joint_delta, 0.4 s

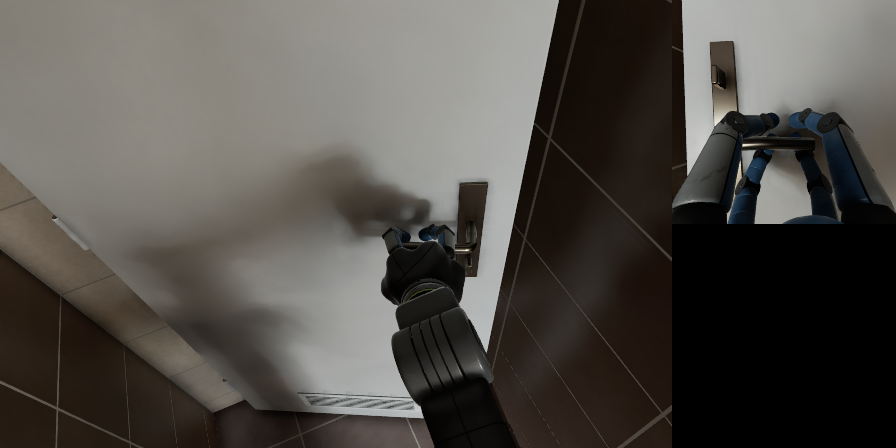R joints 100 74 117 134 -76 41 -19, 486 -6 1048, 75 40 -53, 8 74 67, 20, tips 0 -19 147, 19 0 147, 1 17 147, -21 0 147. Camera 135 -155 1613, 49 38 -78, 42 -89 -17

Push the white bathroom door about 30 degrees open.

R581452542536579495495501t500500500i500500500m500501500r502499500
